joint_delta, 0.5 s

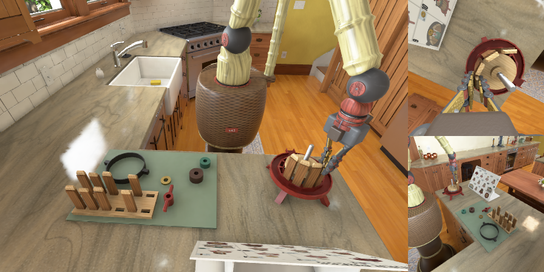R joints -28 18 34 90 -1 37 90, 554 264 168, 1 1 -100, -88 -48 -1, 10. Torso joints 413. Base. Camera 1028 -127 653, -79 -1 -62, -2 100 1

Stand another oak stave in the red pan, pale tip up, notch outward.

R500501500499500501500514 B500500500
